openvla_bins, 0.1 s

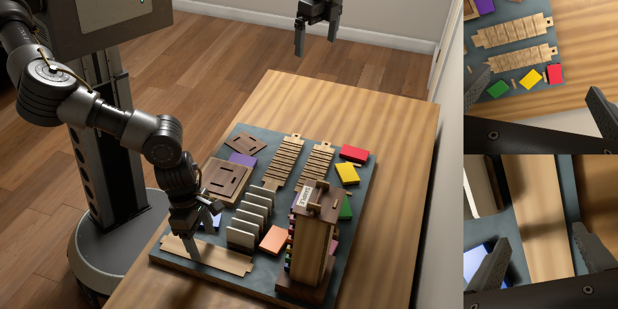R -66 200 1129, 24 80 55, -37 59 -72, 71. L 209 -275 1232, 0 77 64, 76 -42 50, 110. Base. Camera 1756, 0 -77 -64

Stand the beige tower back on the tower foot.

128 128 128 128 128 128 165 128 128 128 128 128 128 255 128 128 128
